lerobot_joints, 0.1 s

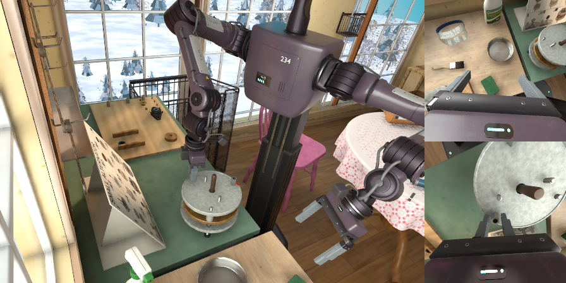R joints 114 7 -133 97 -48 19 -148, 466 -34 157, 0 -1 -100, 55 84 -1, 26. L joints 122 93 -122 106 -59 13 67, 492 394 258, 44 -36 -83, -64 -77 0, 110. Torso joints 860. Base. Camera 1032 481 836, -64 -51 -57, -67 73 11
{"right_j1.pos": 113.9, "right_j2.pos": 6.6, "right_j3.pos": -132.6, "right_j4.pos": 96.8, "right_j5.pos": -48.5, "right_j6.pos": 19.3, "right_j7.pos": -148.5, "right_grip.pos": 24, "left_j1.pos": 122.5, "left_j2.pos": 92.9, "left_j3.pos": -122.0, "left_j4.pos": 106.3, "left_j5.pos": -59.3, "left_j6.pos": 12.8, "left_j7.pos": 67.3, "left_grip.pos": 100, "t1.pos": 860.5, "forward.pos": 0.0, "left.pos": 0.0, "turn_left.pos": 0.0}

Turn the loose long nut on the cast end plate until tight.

{"right_j1.pos": 113.9, "right_j2.pos": 6.6, "right_j3.pos": -132.8, "right_j4.pos": 96.7, "right_j5.pos": -48.3, "right_j6.pos": 19.4, "right_j7.pos": -148.9, "right_grip.pos": 3, "left_j1.pos": 122.5, "left_j2.pos": 92.8, "left_j3.pos": -122.0, "left_j4.pos": 106.3, "left_j5.pos": -59.3, "left_j6.pos": 12.8, "left_j7.pos": 67.4, "left_grip.pos": 100, "t1.pos": 860.5, "forward.pos": -0.1, "left.pos": 0.1, "turn_left.pos": 0.0}
